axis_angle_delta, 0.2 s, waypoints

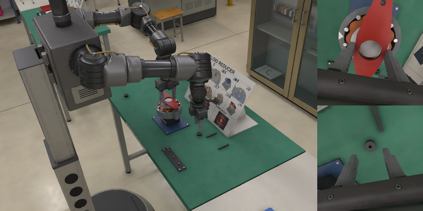R 530 -170 68, 0 0 -100, -17 -98 0, 47. L 458 2 157, 0 0 -100, 100 1 0, 55. Base. Camera -126 -1241 1116, 31 75 -59, 89 -45 -9

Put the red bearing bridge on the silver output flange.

right position: 0.0 0.0 0.0
left position: 0.0 0.0 -0.5; gripper: 4.5
